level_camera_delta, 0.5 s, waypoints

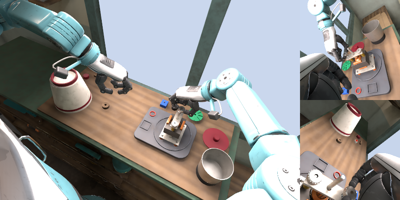R 147 509 384, -1 100 1, -80 -2 60, 9, tips 18 30 107, 18 63 108, 6 45 64. L -82 421 375, 0 100 0, -100 0 -5, 4, tips 17 -33 106, 18 -61 108, 6 -43 74. Base. Camera 657, 5 76 64, 100 -7 0

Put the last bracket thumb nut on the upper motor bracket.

R499506499502500498491t500502499i501495498m500500501 L500500500500500500501t500500500i500500500m500500500 B500500500
